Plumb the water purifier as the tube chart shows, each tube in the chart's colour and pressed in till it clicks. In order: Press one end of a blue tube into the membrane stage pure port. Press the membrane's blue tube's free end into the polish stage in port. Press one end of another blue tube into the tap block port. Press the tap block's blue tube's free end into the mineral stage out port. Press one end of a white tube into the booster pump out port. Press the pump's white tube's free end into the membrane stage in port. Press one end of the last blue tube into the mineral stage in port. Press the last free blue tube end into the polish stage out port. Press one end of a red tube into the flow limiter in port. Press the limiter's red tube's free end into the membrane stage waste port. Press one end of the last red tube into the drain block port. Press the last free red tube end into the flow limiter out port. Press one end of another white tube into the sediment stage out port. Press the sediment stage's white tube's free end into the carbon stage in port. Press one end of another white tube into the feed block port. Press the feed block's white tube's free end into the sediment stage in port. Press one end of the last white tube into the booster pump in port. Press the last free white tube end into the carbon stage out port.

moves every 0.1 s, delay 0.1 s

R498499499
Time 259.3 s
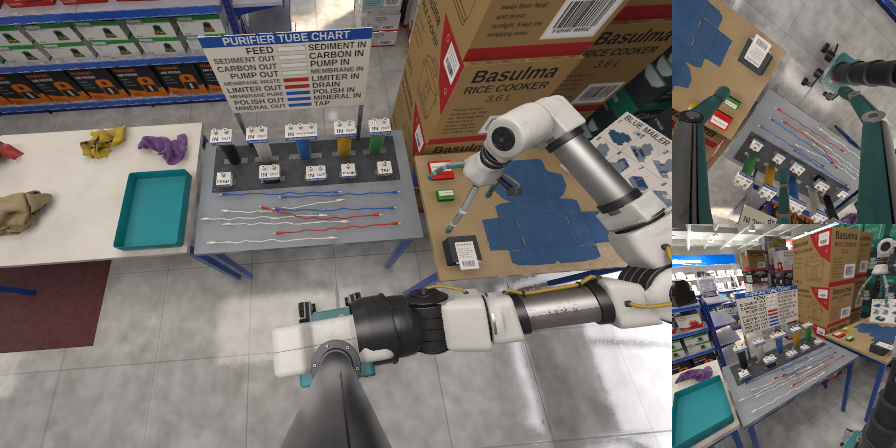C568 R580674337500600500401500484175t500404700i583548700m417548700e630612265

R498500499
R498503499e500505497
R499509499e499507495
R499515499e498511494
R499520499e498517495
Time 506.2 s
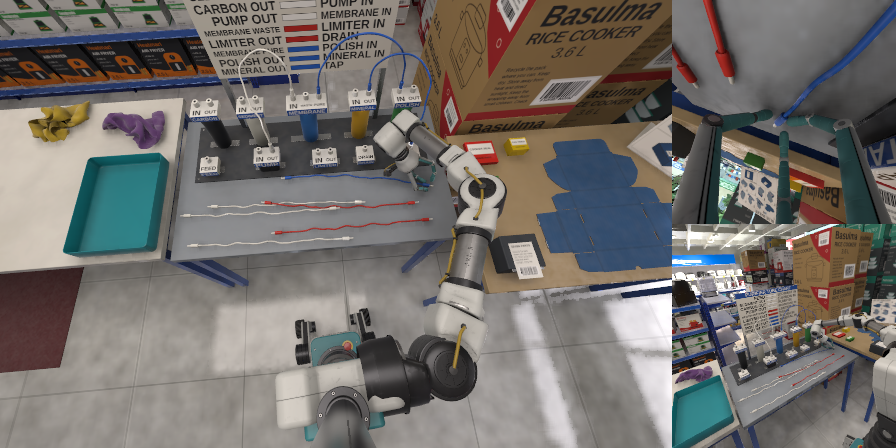C568 R584736386563576488520499598026t500473699i508508695m481511699e582647324

R488484502500500503500i527510506
R492481502501500509500i526509506
R502483500503500515500i520506504
R513485499504500520500i513503502
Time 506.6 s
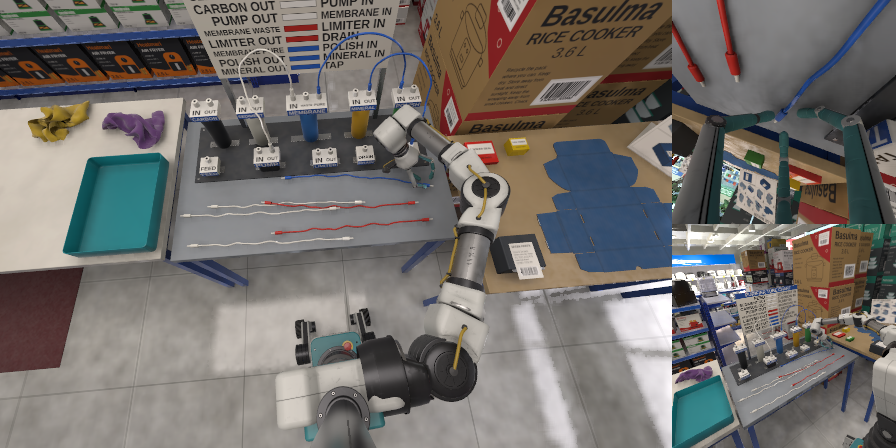C568 R582732386559580488520500598039t500477699i529516701m481511700e583645323

R518487498504500522500i504500501
R518487499504500522500i491496499
R517487498504500522500i484494498
R517487498504500522500i485495497
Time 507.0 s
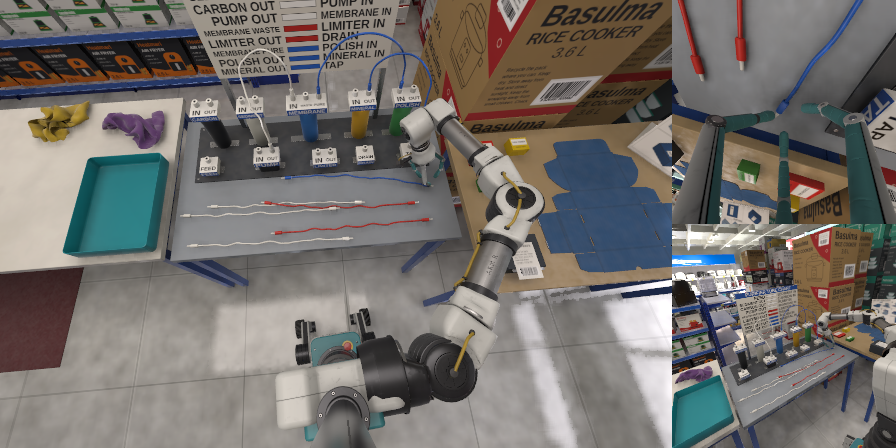C568 R586729386538592492520500598040t500477699i532515702m481511700e597642315

R518488498504501522500
R518489498504501522500
R517490498504500520500
R513491498504500516500i499500500
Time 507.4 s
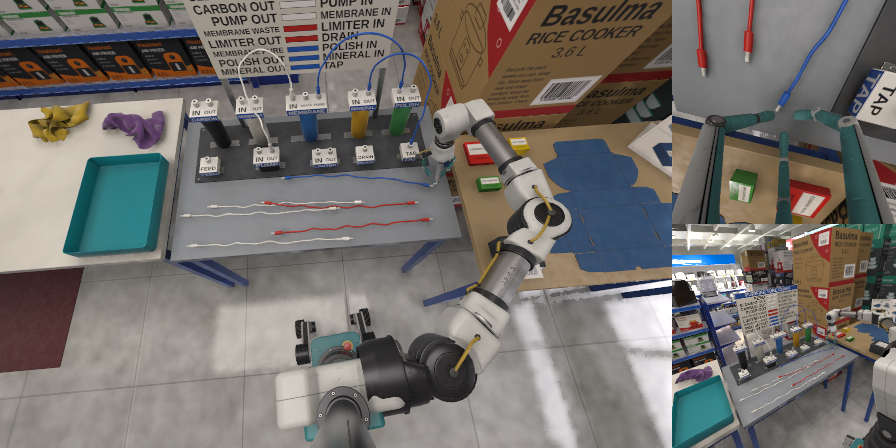C568 R590726386514599496520501598032t500477699i520511699m481511700e609643306

R509492499503500512500
R505495499
hold
hold
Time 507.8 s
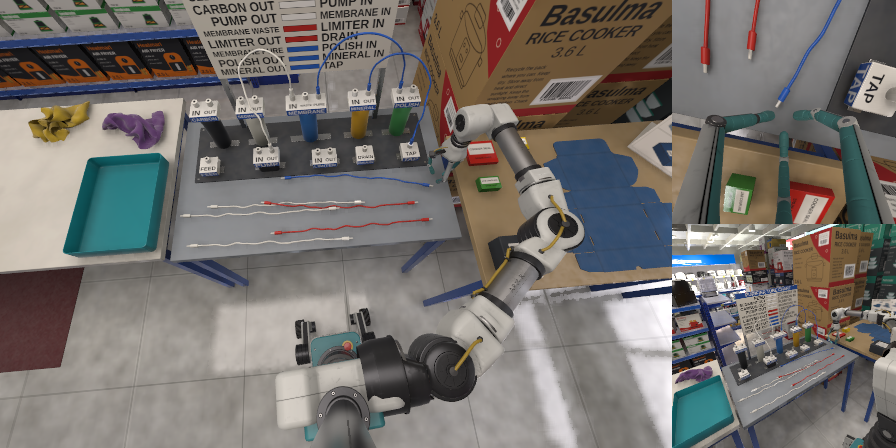C568 R592724387501600500520500598032t500477699i519511699m481511700e615645300

hold
R485511496500501500500
R474523493501502501500
R472533493501502501500
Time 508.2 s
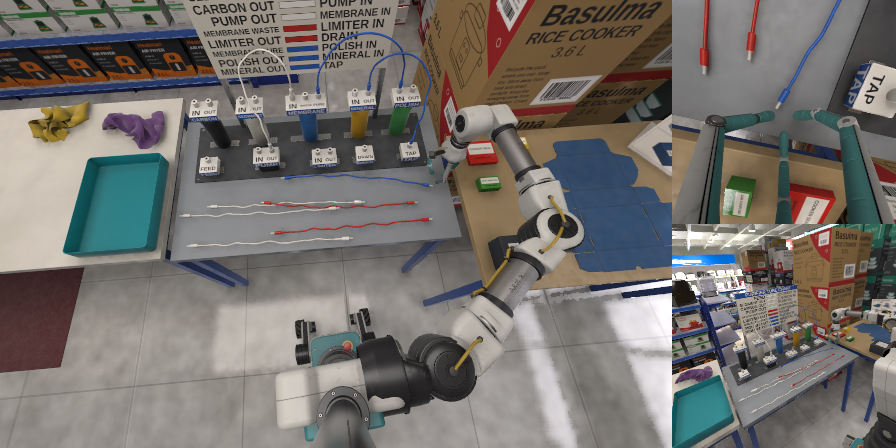C568 R590726386500600500521500598032t500477699i519511699m481511700e615645300

R481532495501502501500
R490522497
R496511498
hold
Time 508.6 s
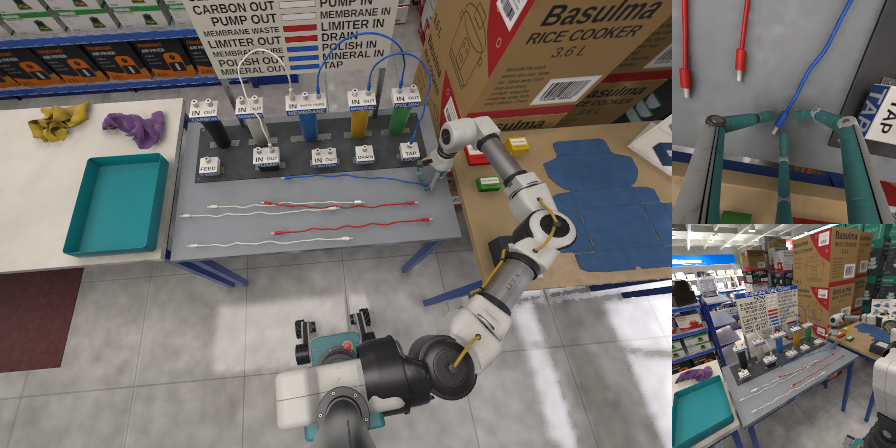C568 R584736385500600500523500597032t500477699i519511699m481511700e614649301

hold
Rm500501500
hold
Rt500505500i496497500m504498500
hold
Rt500505500i496497500
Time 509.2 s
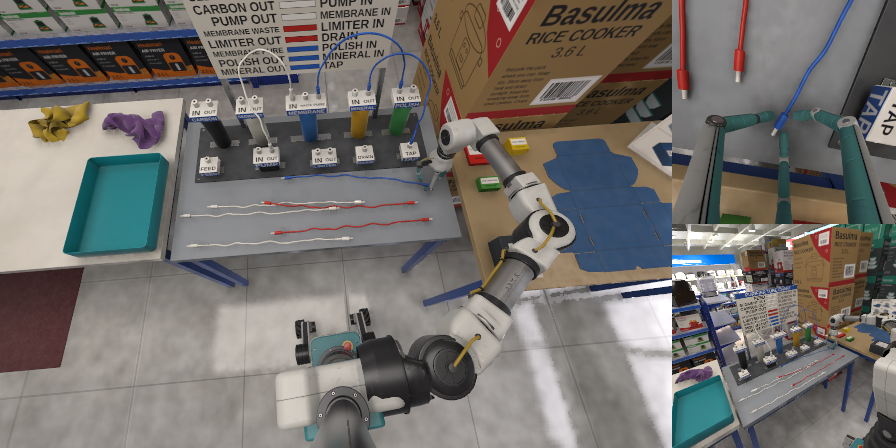C568 R584736385500600500523500597030t500478699i519511699m481511699e614649301

Rt500505500i496498500m504498500
Ri496498500m504498500
Rt500505500i496498500m504498500
Rt500501500i499500500m501500500
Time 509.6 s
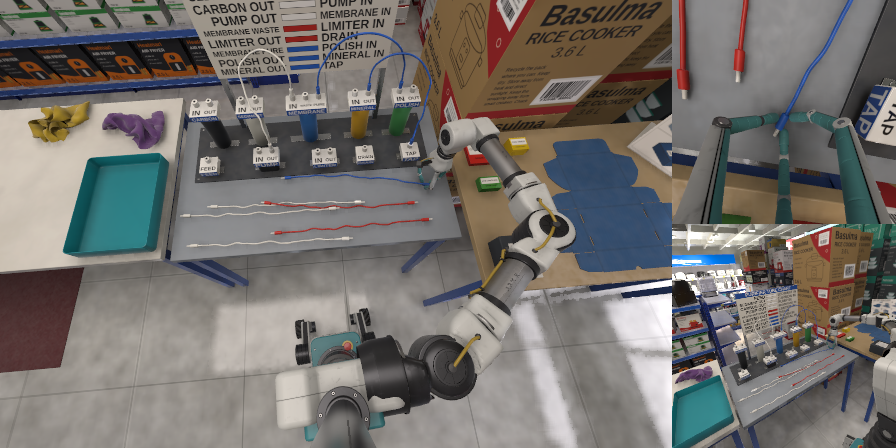C568 R584736385500600500523500597019t500485700i514508700m485509699e614649301

Rt500507497i491494496m509495496
R499500499t500514494i482489492m518489492
Rt500519492i477486489m523485489
R498499499499500496500t500514495i491491496m511490495
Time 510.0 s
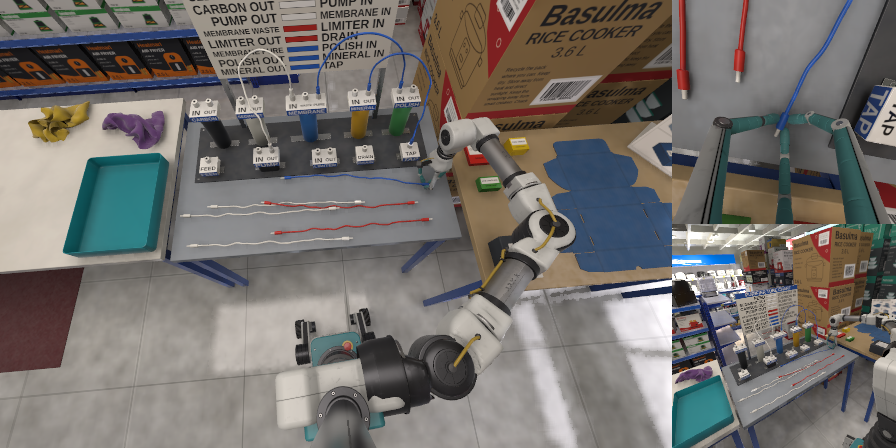C568 R584736385499600500523500597012t500486699i508507698m490508698e614649301

R496500499497500488500t500515495i496490498m504490498
R494500500496500481500t500514495i497488497m504489497
R492501500495500477500i495486496m506487496
R493501501495500476500t500516494i493484495m509486494e462493531
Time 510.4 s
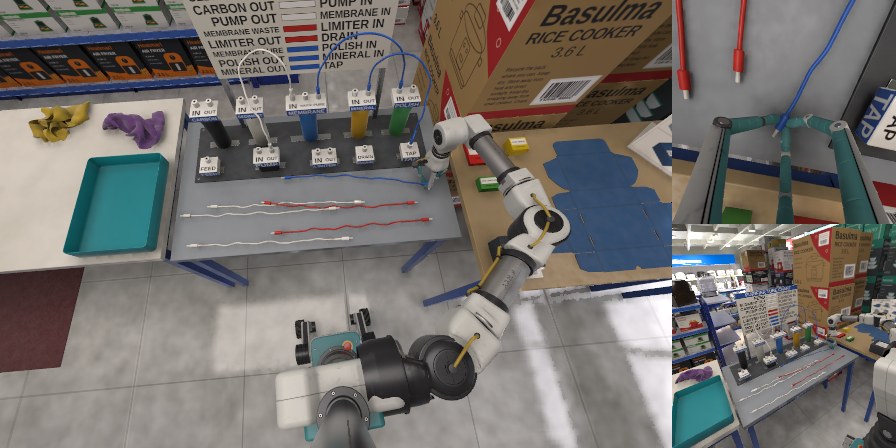C568 R584736385509600498523500597008t500487698i505507697m493507697e610648305

R493502500495500476500t500518493i492483494m511484493e460494530
R494502500495500476500
R494503500495500476500i494483495m510485494
R495503500495500475500i495483495
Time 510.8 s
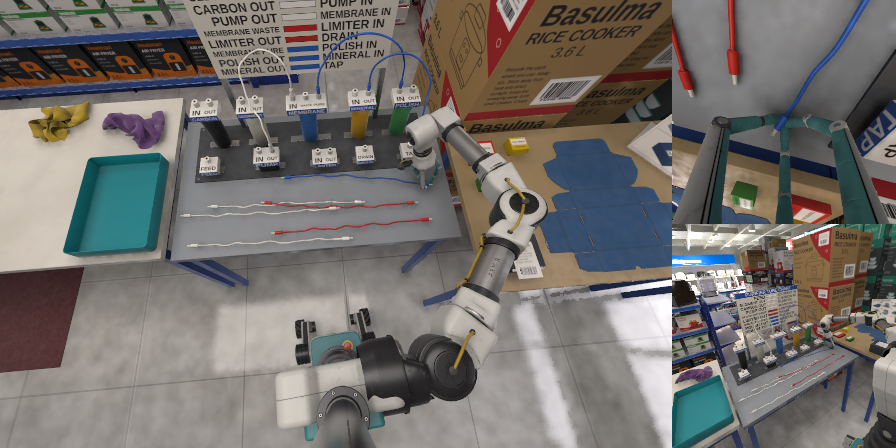C568 R584737385535593492523500597007t500486698i504506696m493506697e599646315

R495504500495500475500
R496503500496500479500t500520493i497483496m509485494
R497502499497500487500
Ri498483496m508485494
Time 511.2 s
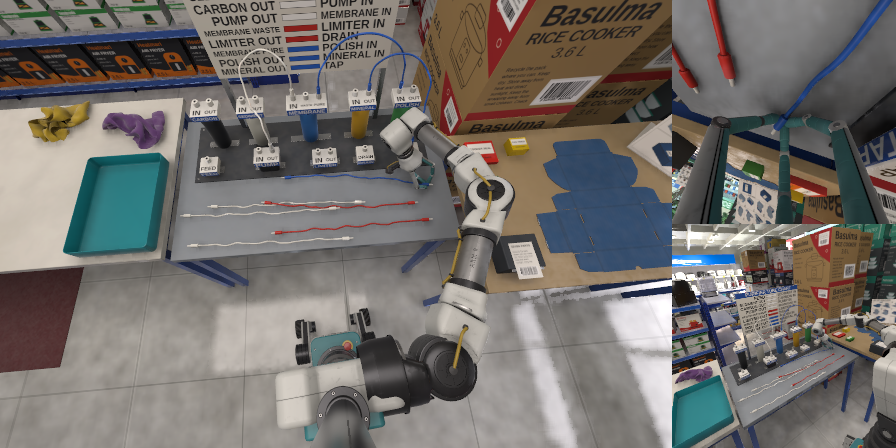C568 R584737385558580486523500597006t500485698i503505696m494505697e584647323

hold
Ri500483497m507486495
hold
Rt500516495i500488498m506491496
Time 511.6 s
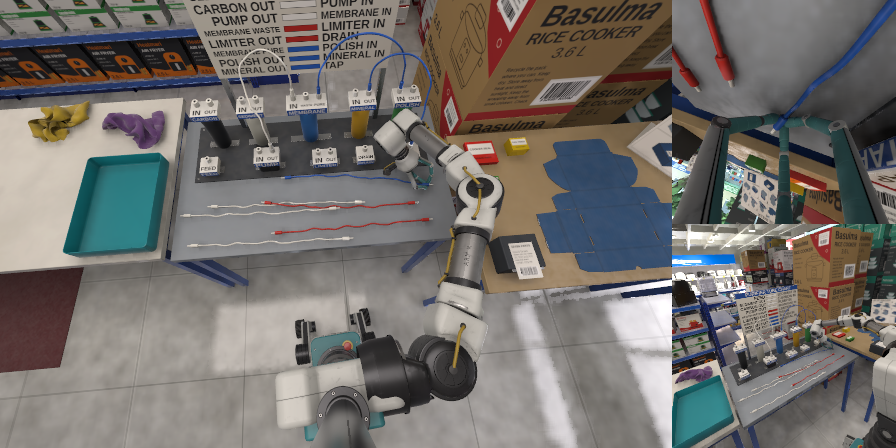C568 R584737385562577485523500597006t500485698i503504696m493504697e582647324

Rt500505499i500496500m502496499
Rt500499500i501500500m499500500
Rt500499500i501501500m499500500
Rt500498500i502501500m498501500
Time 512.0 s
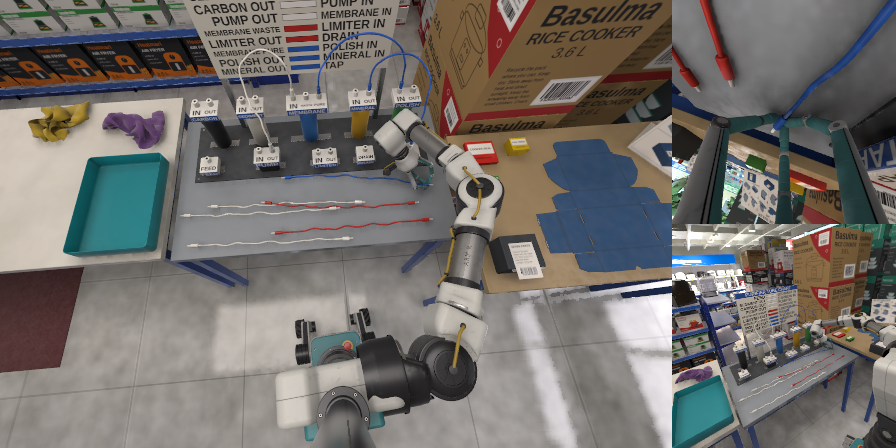C568 R584736385562577485523500597008t500484699i503505696m492505697e581647324

Rt500497500i503501500m498501500
Rt500493500i509504501m494504500
Rt500491501i515506503m492504501
Rt500491502i519508505m493504502
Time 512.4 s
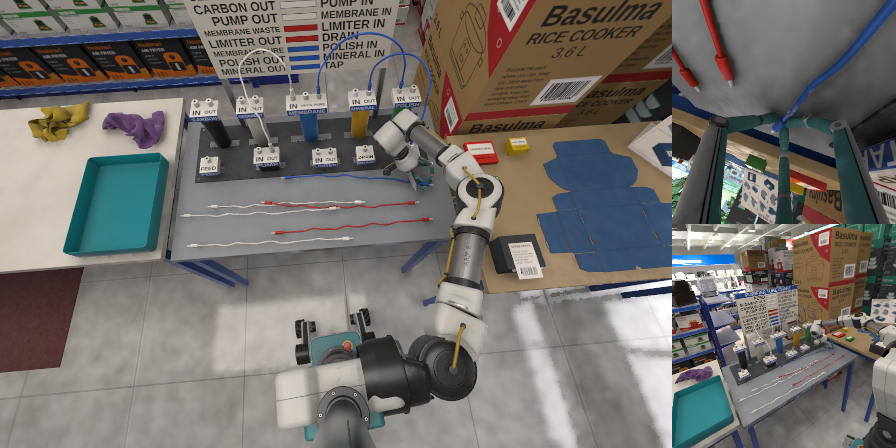C568 R584737385562577485523500597012t500482698i504506695m489507697e581648324

Rt500495501i522508506m495502502
R498499500t500501500i524509506
R493492501501500501500t500504500i526509507
R488484503501500503500t500504500i528510507m499501500
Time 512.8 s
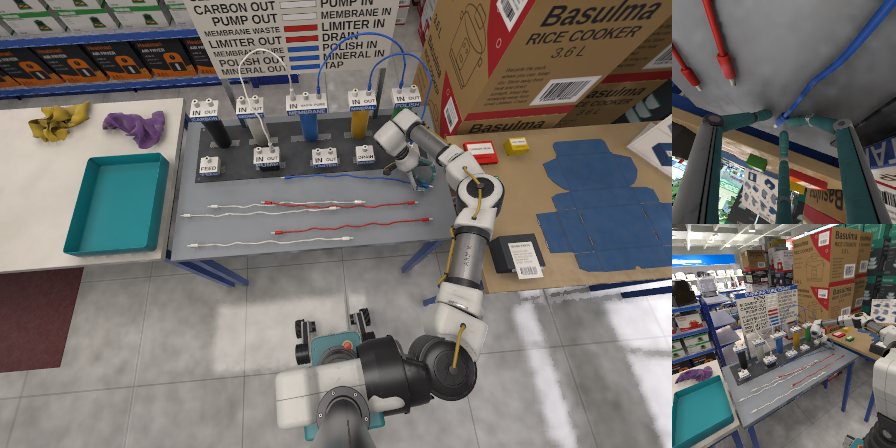C568 R584736385563577485523500597026t500474700i508508695m482510699e581647324

R494481502502500509500i527509506
R504483500503500515500i521506504
R513485498504500520500
R517487498505500522500i505501501
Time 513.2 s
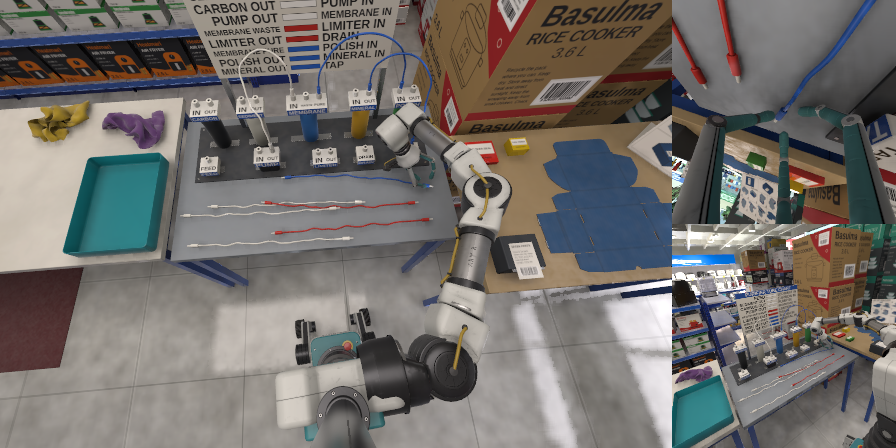C568 R582731386556582487523500597040t500477700i532516702m481511699e586644322

R517487498505500522500i493497499
R518487498505500522500i485495497
R518487498505500521500i485495497
R518488498505500521500i490497498
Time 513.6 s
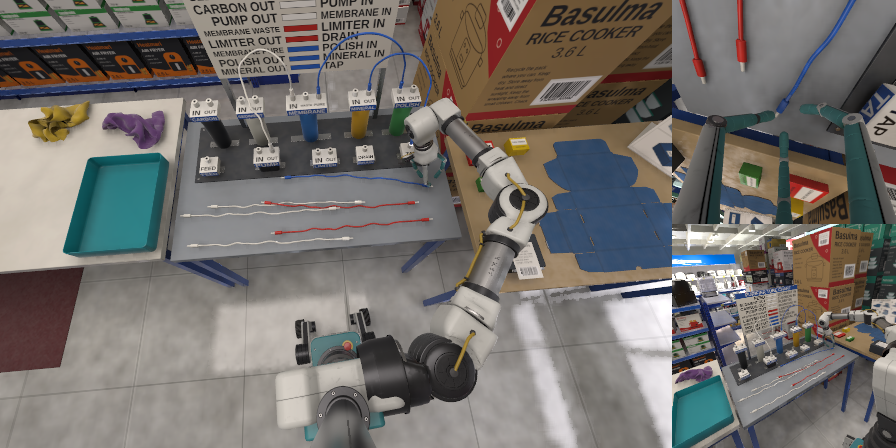C568 R586729386534594492523500597039t500477700i530515702m481511699e601642313

R517489498505500521500
R516490498505500520500
R514491498504500516500
R510492498503500512500
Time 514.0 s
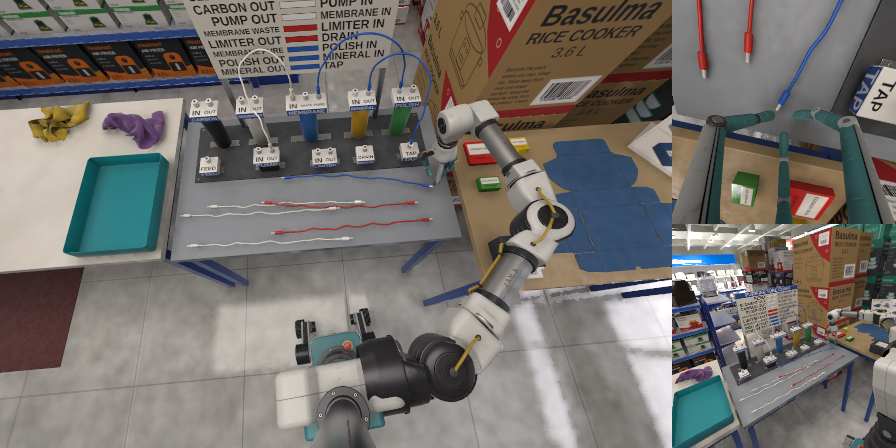C568 R590726386511599497523500597033t500477700i520512700m481511699e612644304

hold
hold
hold
hold
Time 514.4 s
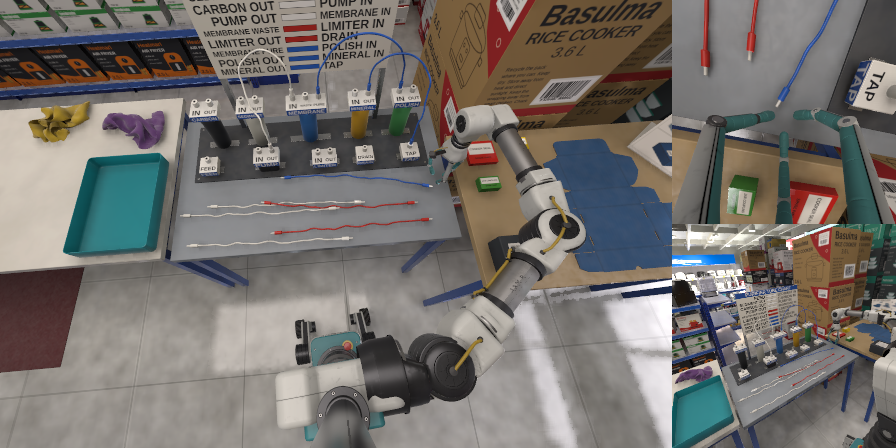C568 R592724386501600500523500597032t500477700i520512700m481511699e615645300

hold
R486511496
R474523494500500501500
R472533494
R480533496
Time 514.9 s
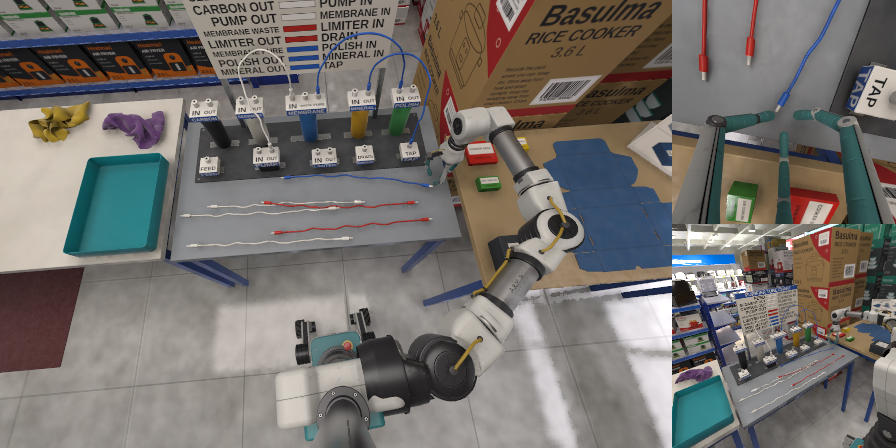C568 R588728386500600500523500597032t500477700i520512700m481511699e615646300

R490523497
hold
hold
R499500498
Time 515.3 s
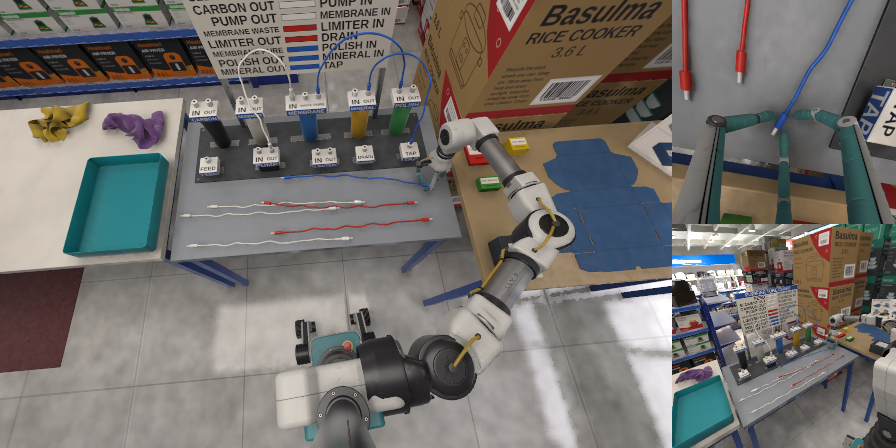C568 R584736385500600500523500597032t500477700i520511699m481511699e614649301

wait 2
Rt500505500i496497500m504498500
hold
Rt500505500i496497500
Rt500505500i496498500m504498500
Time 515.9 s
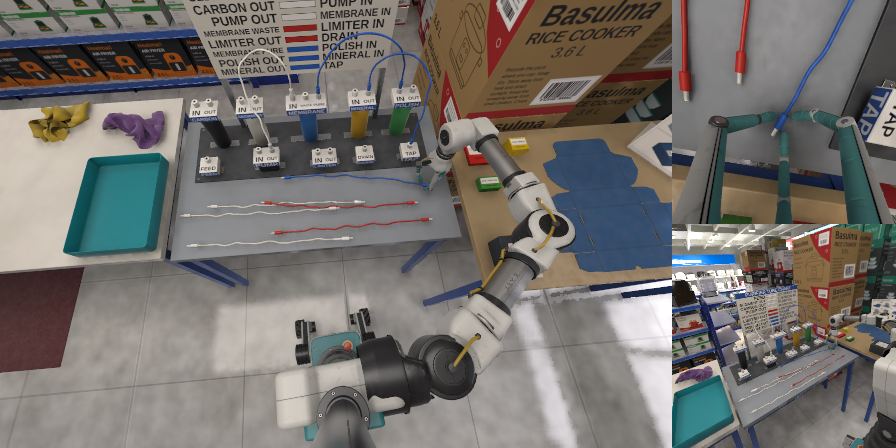C568 R584736385500600500523500597026t500481700i517510699m483510699e614649301

Rt500505500i496498500m504498500
Rt500505500i496498500m504498500
Rt500501500i500499500m504497500
Rt500507497i492495497m507495497
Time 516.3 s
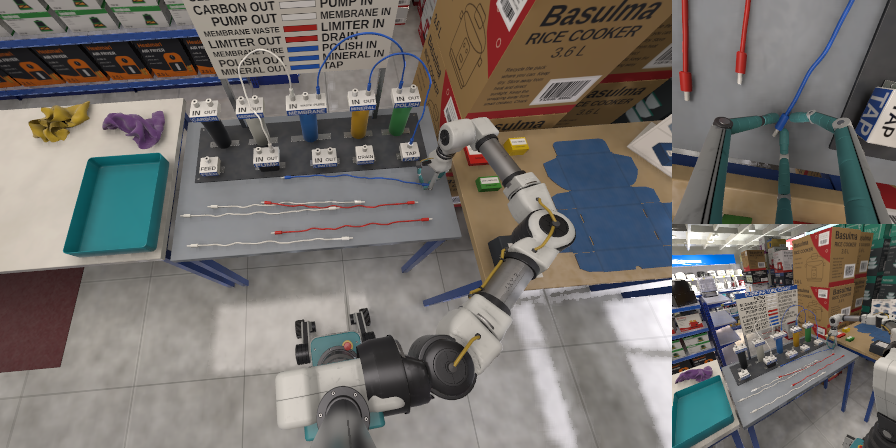C568 R584736385500600500523500597018t500485700i514508700m486509700e614650302

Rt500514494i483490492m515490493
Rt500521492i476485489m521487490
R498500499499500496500i481485491m517487492
R496500500498500488500i491485495m512487494
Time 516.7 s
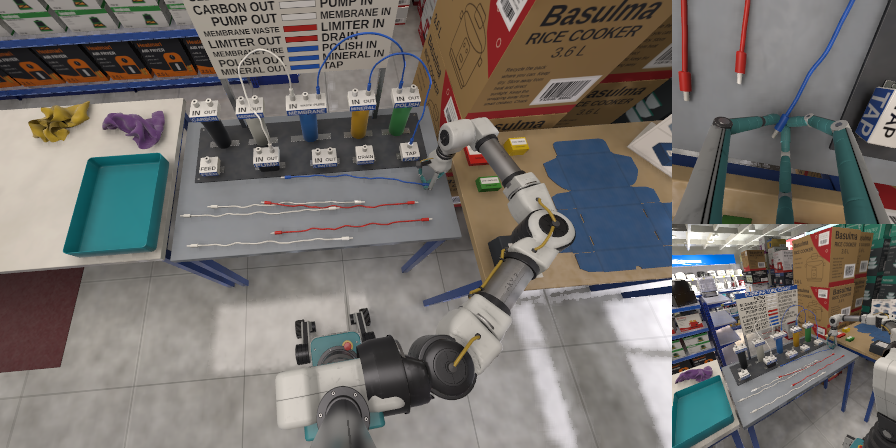C568 R584737385500600500523500597007t500487698i504507696m494507697e614650301

R494500500496500481500m512486494e474491524
R493501501495500477500i492484495m511486494
R493502501495500476500
R494502500495500476500t500519493i493483495m511485493
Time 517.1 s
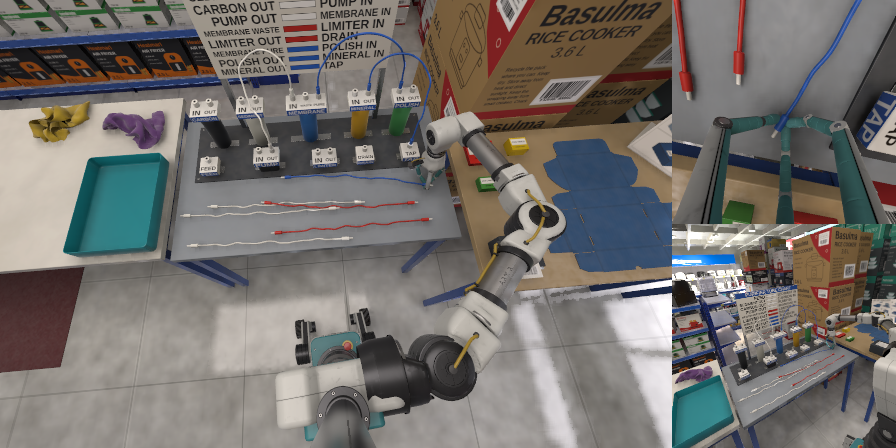C568 R583736385516599496523500597007t500487698i504507696m494507697e608647308

R494503500495500476500
R495503500495500476500i494482495m510484493
R495504500495500475500
R495504500495500475500i496482495
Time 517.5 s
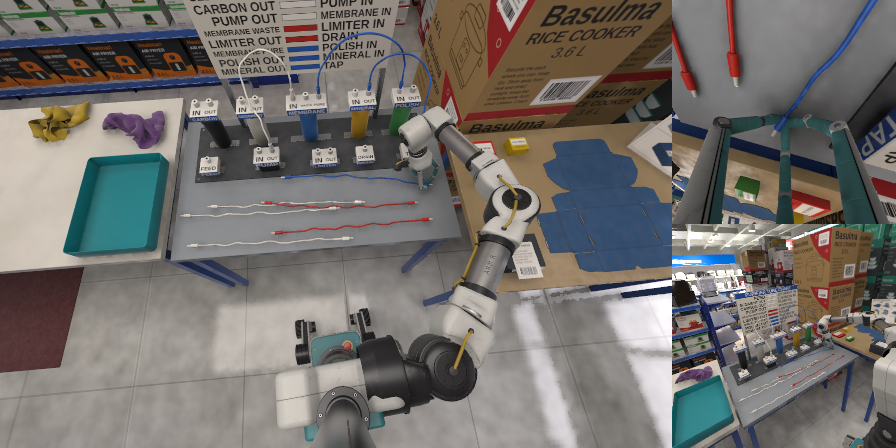C568 R583736385541591490523500597006t500487698i503506696m494506697e595646317

R496504500496500479500
Ri497482496m508485494
hold
Ri499483496
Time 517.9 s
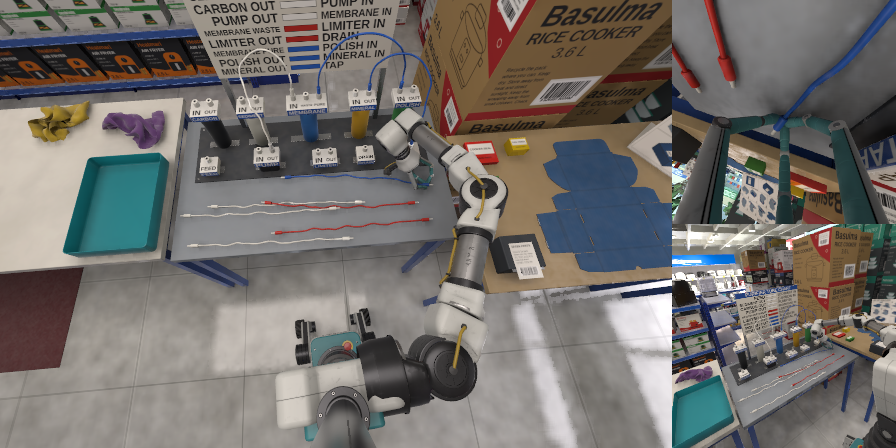C568 R584736385561578486523500597006t500486699i503505696m494505697e583647323

hold
Ri499483497m507485495
R500499499
hold
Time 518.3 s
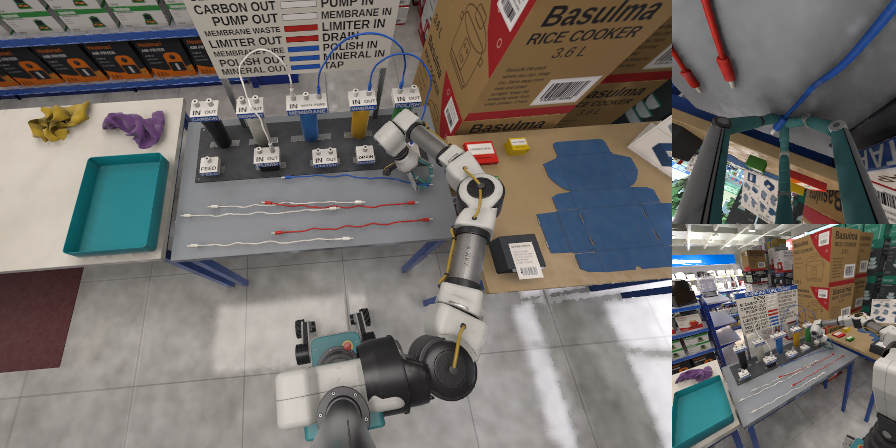C568 R584736385562577486523500597006t500485699i503504696m494504697e582647324

Rt500522492i500484497m507484494
hold
R499498499
hold
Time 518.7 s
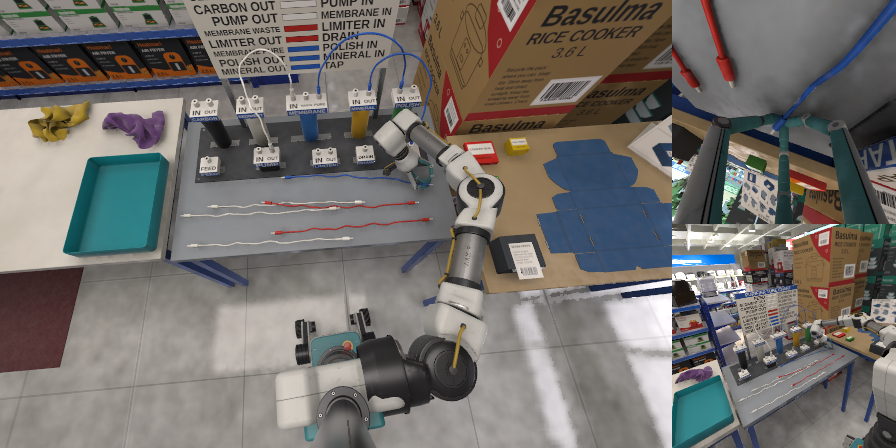C568 R584736385562577486523500597005t500485699i503504696m493504697e582647324

hold
hold
Rt500521492i498489497m508488495
Rt500510497i499494499m503493498
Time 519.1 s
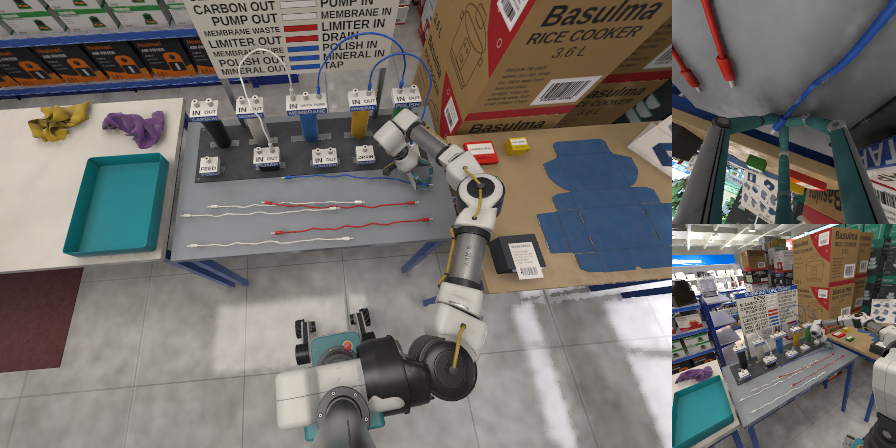C568 R583736385562577486523500597005t500485699i504504697m494504697e582647324

Rt500499500i500499500m500499500
Ri501500500m499500500
Rt500498500i502501500m498501500
Rt500496500i504503500m497503500
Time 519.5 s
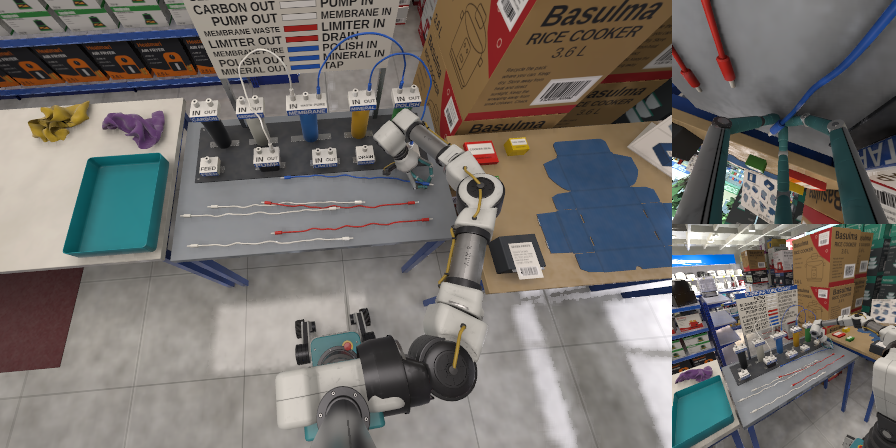C568 R583736385562577486523500597005t500485699i504503697m493503697e581647324

Rt500495500i505504501m496503500
Rt500494500i514507502m492505501
Rt500495501i517509504m492505502
Rt500498501i520509504m494504502
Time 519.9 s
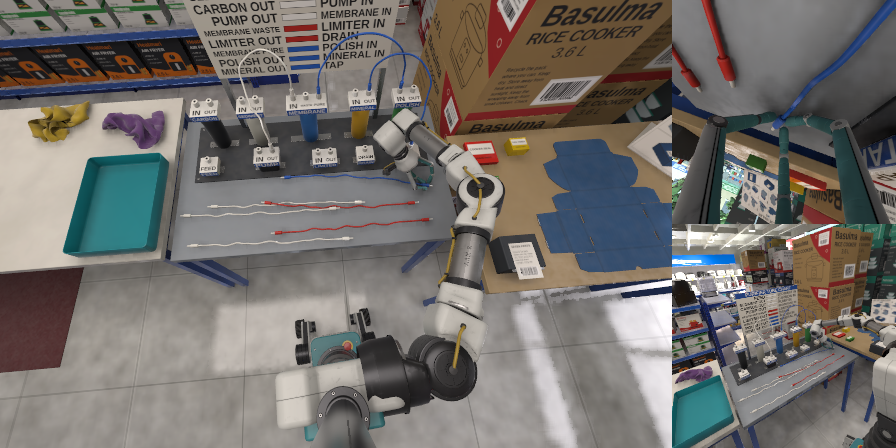C568 R583736385562577486523500597016t500479699i506505696m488507697e581647324

Rt500501500i520509505m497502501
R496496500t500501500i522509505m498501501
R490488501500500502500i523509506
R492484501501500506500i524509505
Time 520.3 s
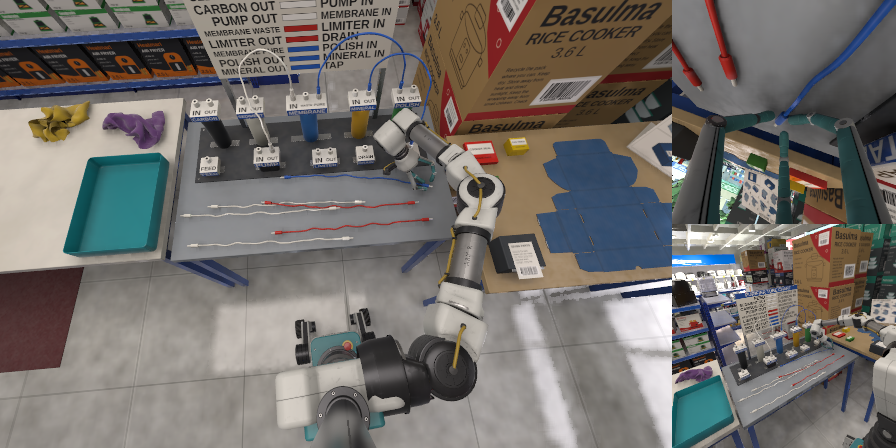C568 R583735385562577486523500597026t500478699i511509696m482511699e582647324

R500483500503500512500i520507504
R510485498504500518500
R515486498505500521500i506502502
R518487497505500522500i493497500
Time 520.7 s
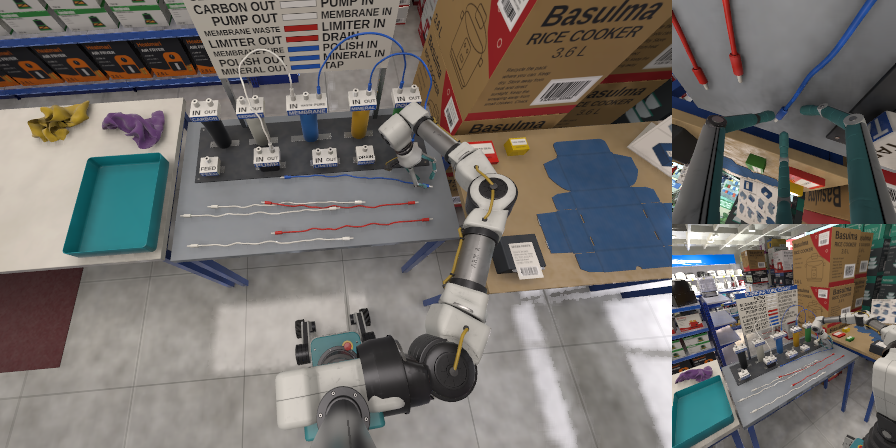C568 R582731386554584488523500597042t500477700i534518702m481511700e588643321

R518487498505500522500i486494498
R518487498505500522500i486494497
R517488498505500522500
R517489498505500521500
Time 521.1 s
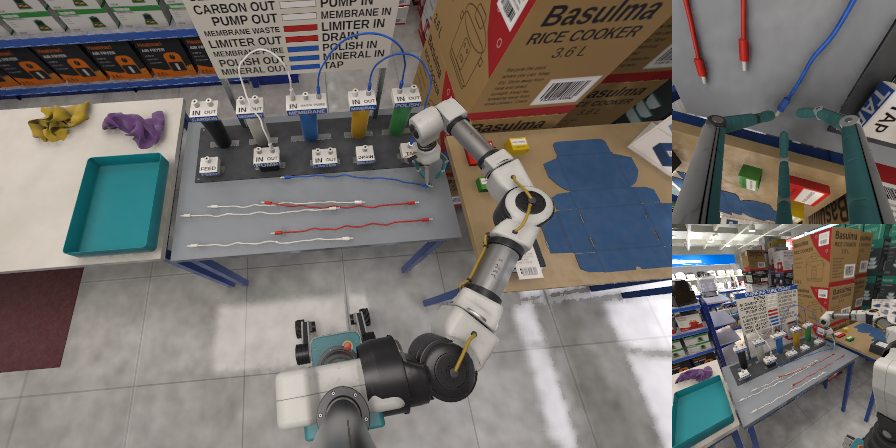C568 R586728386531595493523500597034t500477700i523513700m481511700e603642311

R517490497505500520500
R515490498504500517500
R511492498503500513500
R506494499502500509500
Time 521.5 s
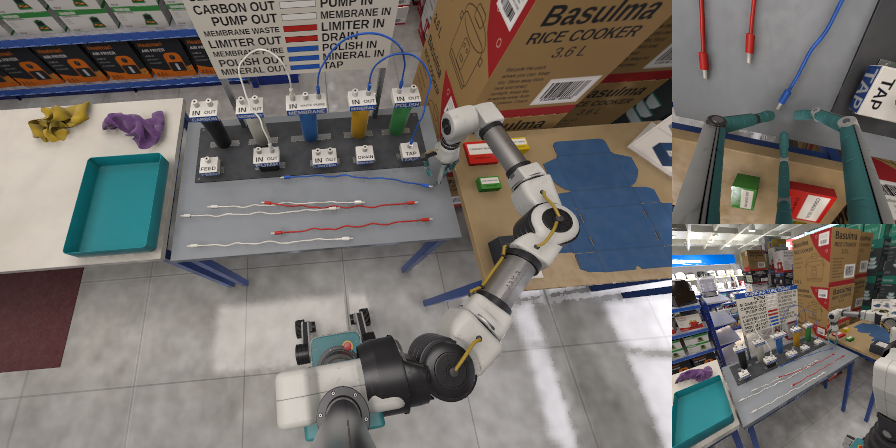C568 R590726386508600498523500597032t500477700i520511699m481511700e613644302

hold
hold
hold
R497500498
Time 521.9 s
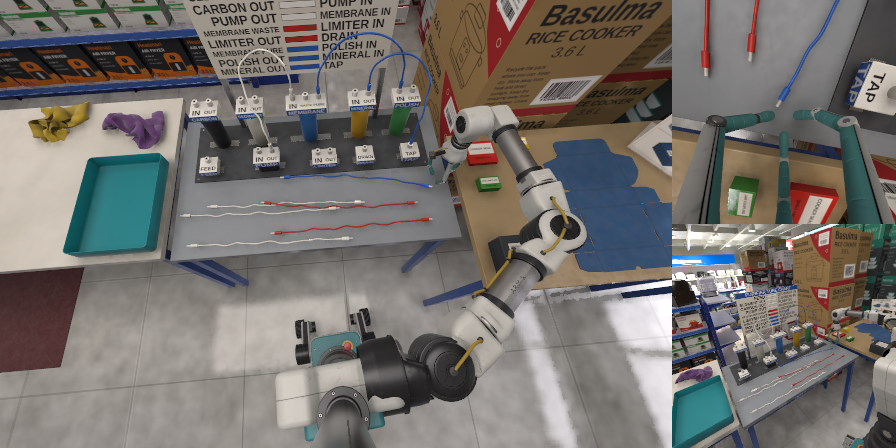C568 R591724386500600500523500597032t500477700i520511699m481511700e616645299

R486511496
R475523494
R474531494500500500500
R481531496
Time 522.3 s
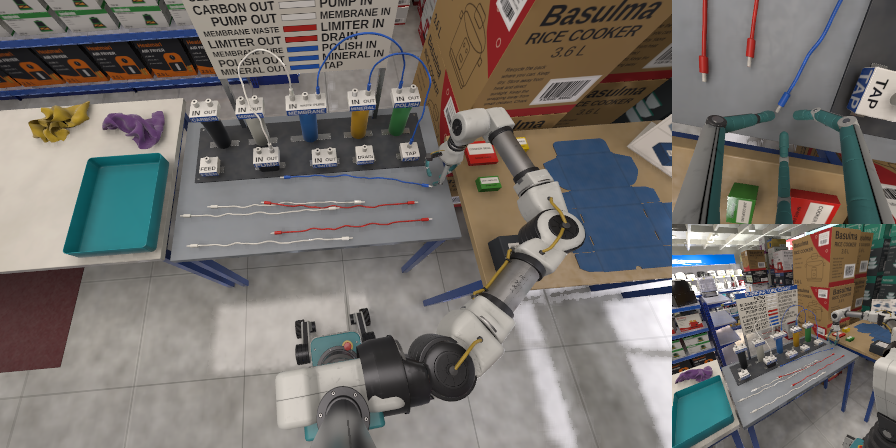C568 R588728385500600500523500597032t500477700i520511699m481511700e615646300

R491522497
hold
hold
R499500498
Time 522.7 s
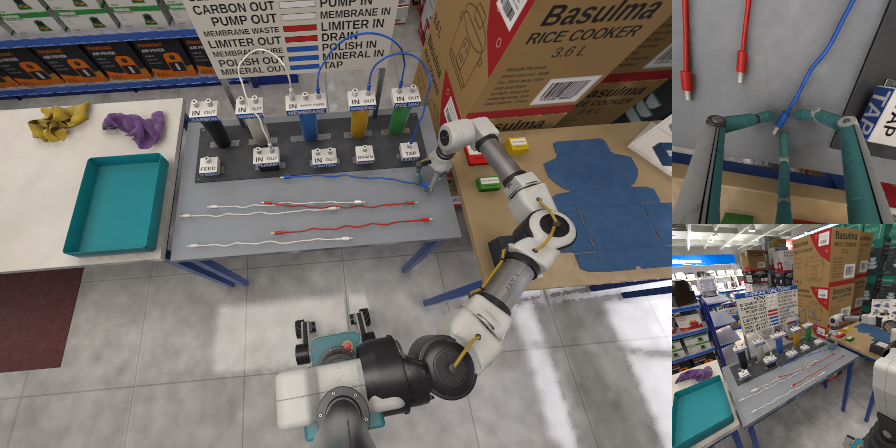C568 R584736384500600500523500597032t500477700i520511699m480511700e614649301

hold
hold
Rt500505500i496498500m505498500
hold
Rt500505500i496498500
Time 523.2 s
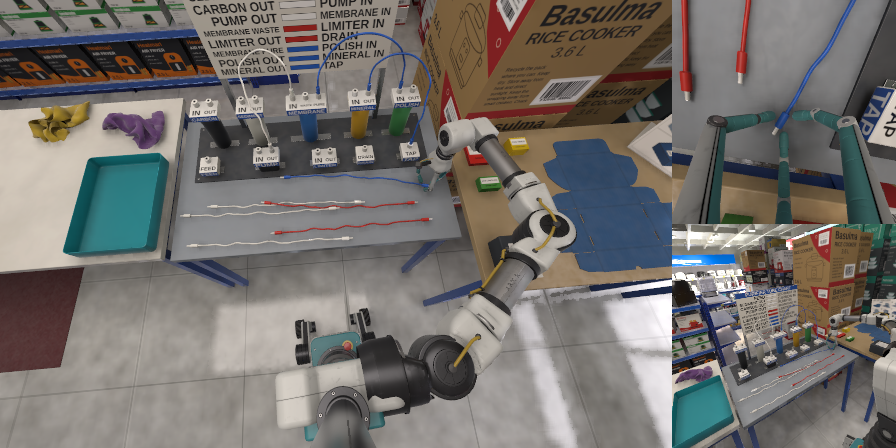C568 R584736385500600500523500597028t500480700i518510699m482511700e614649301

Rt500505500i496498500m504497500
Rt500505500i496498500m504497500
Rt500505500i496498500m504497500
Rt500501500i500499500m504497500
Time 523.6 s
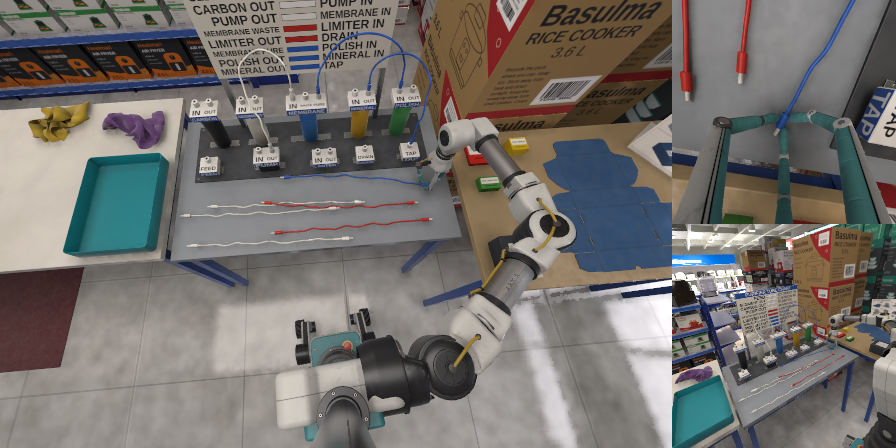C568 R584736384500600500523500597018t500485700i514508699m486508700e614649301

Rt500503499i497498499m504498499
Rt500508497i492494497m509495496
Rt500513495i486491494m514492494
R498500499499500496500t500513495m514491494
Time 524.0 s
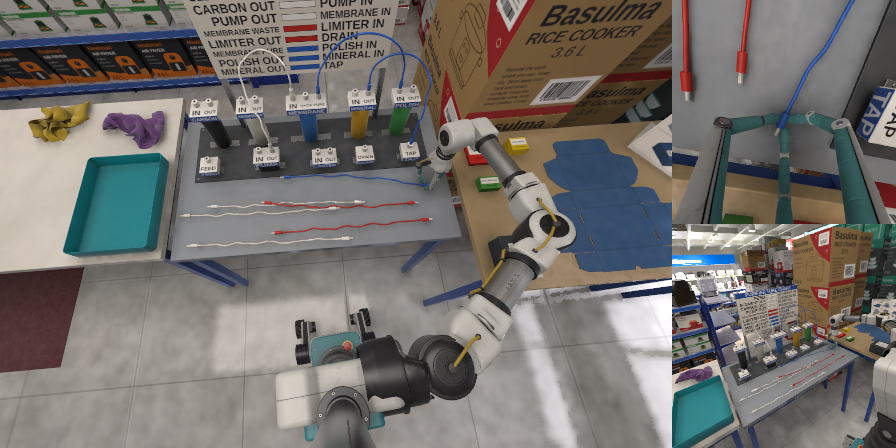C568 R584736384500600500523500597013t500486699i510507699m489508699e614649301

R496500500498500489500i491492496m512489495
R494501501496500482500i494492497m510488495
R493501501495500478500t500511497i494491497
R493502501495500476500e462492531
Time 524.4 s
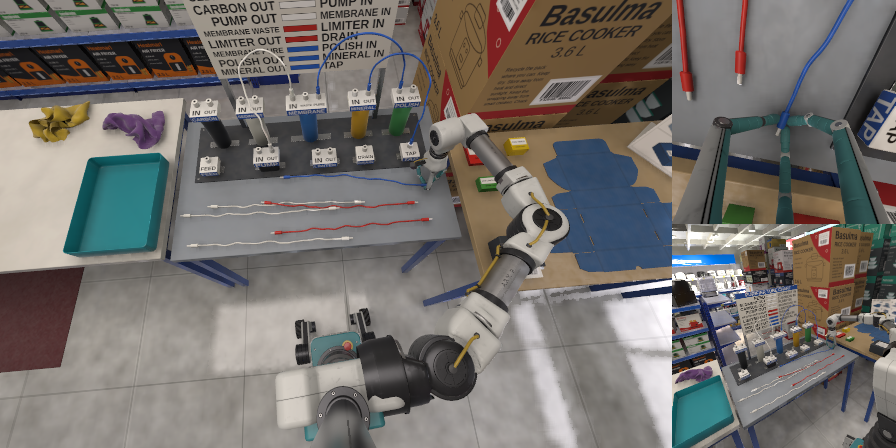C568 R583737385513599497523500597010t500487698i507507697m491508698e611648305

R493502501495500476500
R494503500495500475500i496491498m510487495
R495503500495500476500
R495504500495500475500
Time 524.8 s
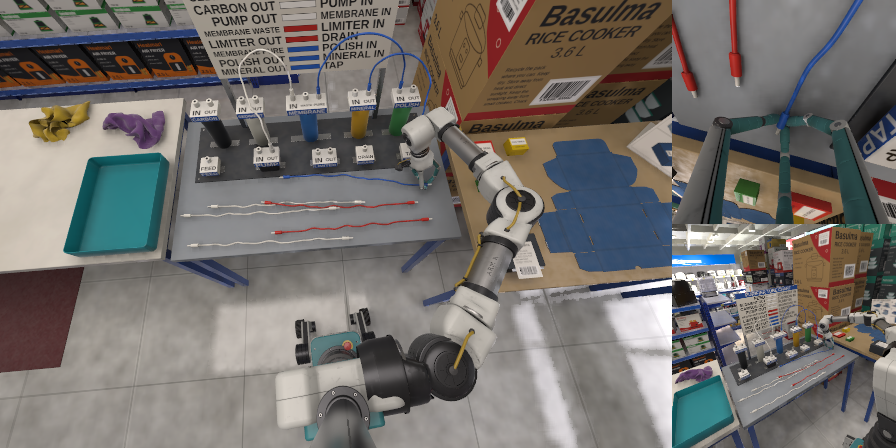C568 R583737385538592491523500597009t500487699i506506697m490507698e599646315

R496504500495500476500t500512496i498492498m509487495
R496504500496500479500
Ri500492499
Ri502493500
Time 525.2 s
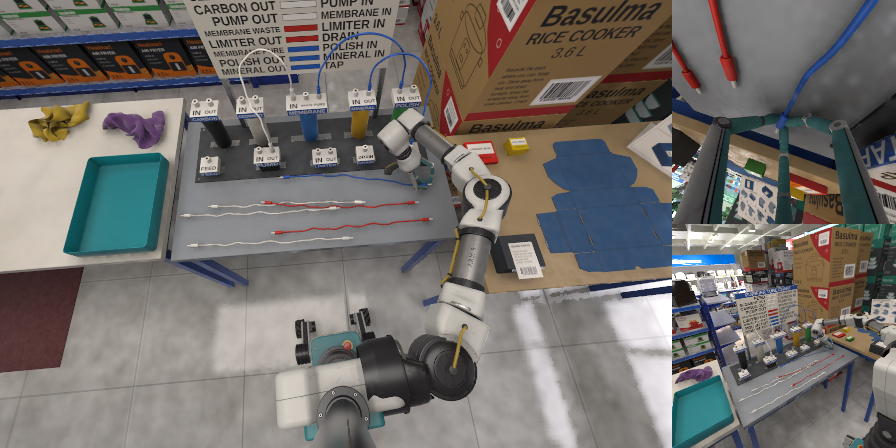C568 R584737385560579486523500597008t500486699i504505696m490505698e585647323

Rt500509498i493496498m511497497
hold
hold
Rt500507498i493496498m511497496
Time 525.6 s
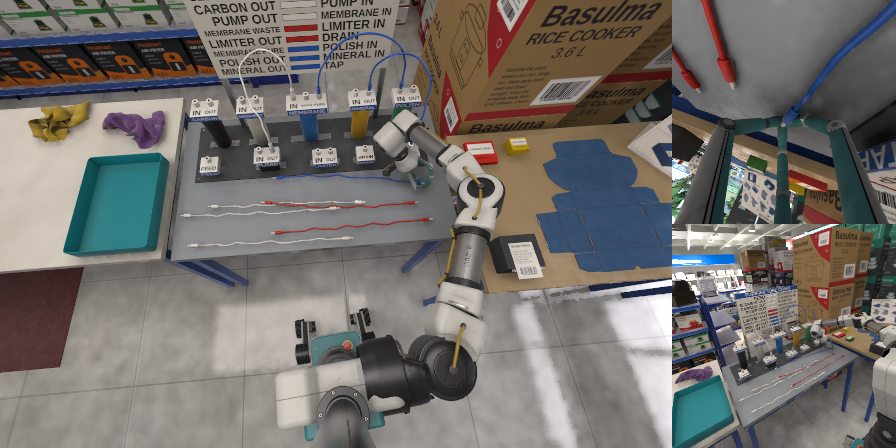C568 R584737385562577486523500597000t500493697i502502696m494501697e582647324

Rt500502499i499499500m505500498
Rt500492501i509504502m495506501
Rt500485502i516508504m488510502
Rt500486502i518510504m488509502
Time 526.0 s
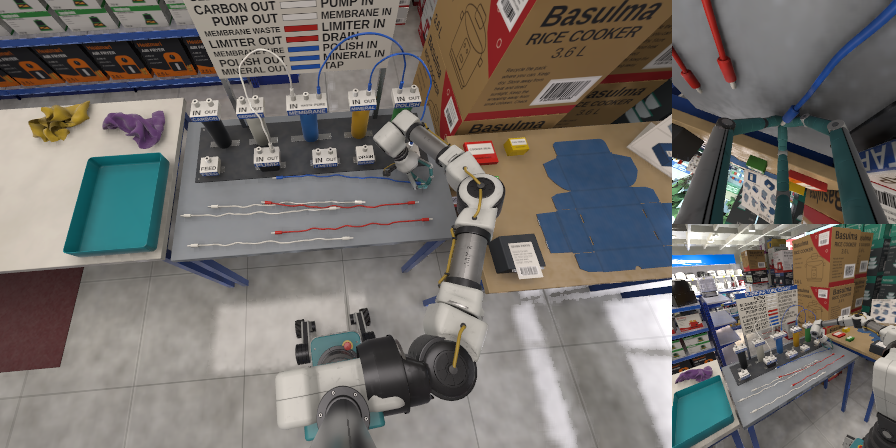C568 R584737385562577486523500597003t500490698i503502695m491504698e582647324

Rt500489502i520511505
Ri522512505
Rt500499500i524512506
Ri527513506
